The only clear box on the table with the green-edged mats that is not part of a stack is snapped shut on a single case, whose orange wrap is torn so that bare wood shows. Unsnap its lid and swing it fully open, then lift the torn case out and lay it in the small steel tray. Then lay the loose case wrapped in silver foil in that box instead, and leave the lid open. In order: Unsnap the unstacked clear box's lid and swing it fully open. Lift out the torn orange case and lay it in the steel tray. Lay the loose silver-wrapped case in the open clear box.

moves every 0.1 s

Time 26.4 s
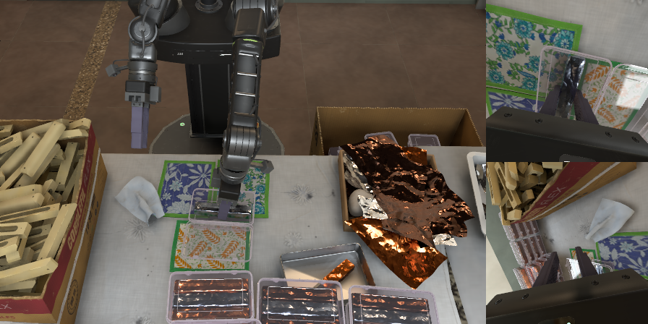C548 R441711455495571429505571570036e470614568 L491757443483599502492500400029e509656519

hold
hold
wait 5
L500498501500500500517
hold
hold
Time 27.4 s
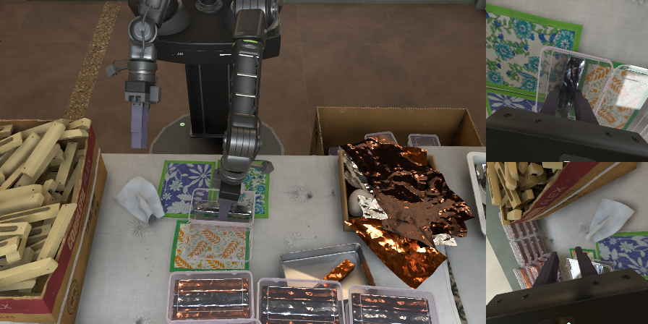C548 R441711455495571429505571570036e470614568 L491757443483599502492500400029e510656519

hold
hold
hold
L499494501
L499485501
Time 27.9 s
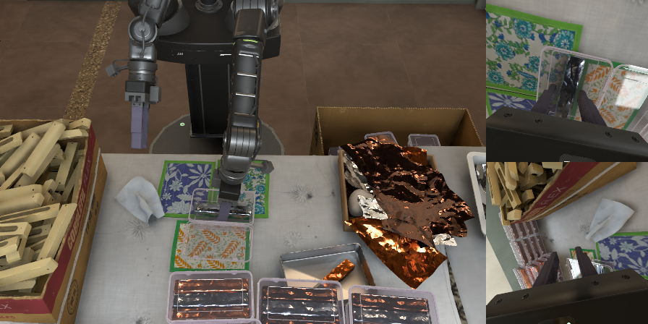C548 R441711455495571429505571570036e470614568 L491757443483598502492500400046e510656519

L500474501
L501464501
L504459505
L510458510e502466512
L516461515500500500500e504463515
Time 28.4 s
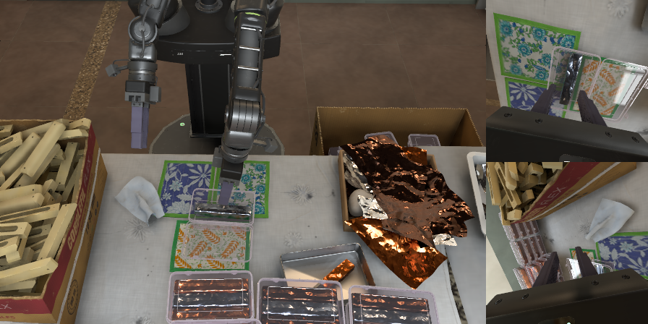C548 R441711455495571429505571570036e470614568 L493738445483598501492500400046e510641523

L522465520e509462518
L522472520
L517479516
L510487510
L504494504
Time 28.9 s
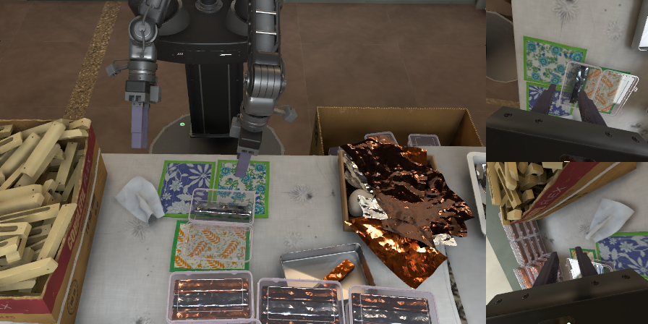C548 R441711455495571429505571570036e470614568 L502724453483598501492500400046e515626531

hold
hold
hold
hold
hold
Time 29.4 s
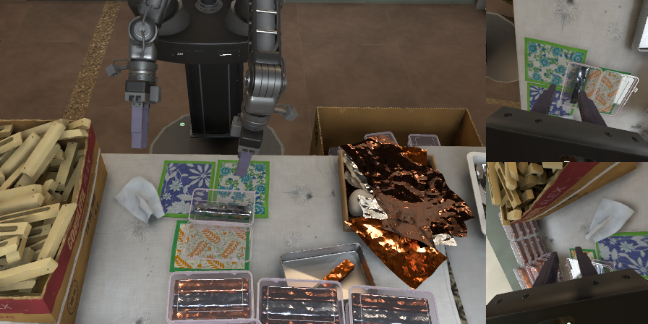C548 R441711455495571429505571570036e470614568 L503724453483599501492500400046e515626531

hold
hold
hold
hold
hold
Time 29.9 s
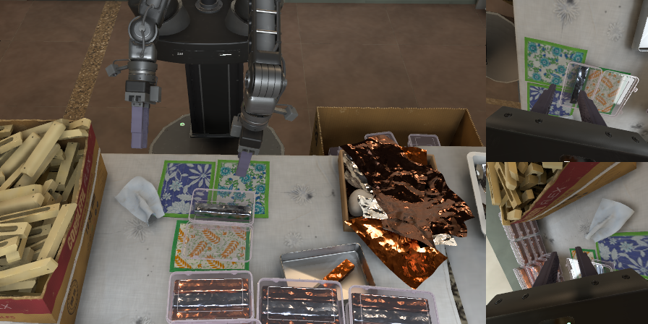C548 R441711455495571429505571570036e470614568 L503724453483599501492500400046e515626531

done
